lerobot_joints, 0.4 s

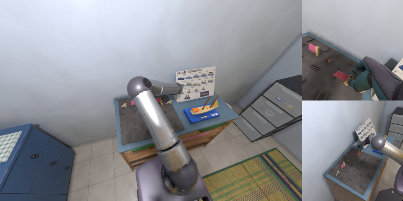R joints -17 58 -58 98 107 56 -85, 622 -129 146, 5 18 -98, 100 -3 5, 1, tips 15 34 124, 16 56 125, 7 44 64, -10 41 57, -22 41 52. Torso joints 725. Base. Head -16 47. Camera 36 132 812, 64 -19 -74, -27 -96 0
{"j1.pos": -17.0, "j2.pos": 57.8, "j3.pos": -58.0, "j4.pos": 97.9, "j5.pos": 106.6, "j6.pos": 56.2, "j7.pos": -85.0, "grip.pos": 1, "thumb_x.pos": 15.1, "thumb_y.pos": 34.0, "thumb_z.pos": 124.2, "index_x.pos": 16.3, "index_y.pos": 56.3, "index_z.pos": 125.0, "middle_x.pos": 6.6, "middle_y.pos": 44.1, "middle_z.pos": 64.0, "ring_x.pos": -9.6, "ring_y.pos": 41.0, "ring_z.pos": 57.2, "little_x.pos": -21.5, "little_y.pos": 40.5, "little_z.pos": 51.6, "t1.pos": 725.4, "forward.pos": 0.0, "left.pos": 0.0, "turn_left.pos": 0.0, "pan.pos": -15.9, "tilt.pos": 47.4}

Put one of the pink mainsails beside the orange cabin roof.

{"j1.pos": -5.5, "j2.pos": 53.7, "j3.pos": -63.2, "j4.pos": 96.1, "j5.pos": 98.0, "j6.pos": 68.1, "j7.pos": -87.4, "grip.pos": 0, "thumb_x.pos": 17.1, "thumb_y.pos": 50.4, "thumb_z.pos": 118.9, "index_x.pos": 18.9, "index_y.pos": 40.9, "index_z.pos": 118.5, "middle_x.pos": 6.6, "middle_y.pos": 45.1, "middle_z.pos": 62.2, "ring_x.pos": -10.6, "ring_y.pos": 42.4, "ring_z.pos": 56.0, "little_x.pos": -21.6, "little_y.pos": 41.6, "little_z.pos": 50.4, "t1.pos": 726.3, "forward.pos": 0.0, "left.pos": 0.0, "turn_left.pos": 0.0, "pan.pos": -15.9, "tilt.pos": 47.4}
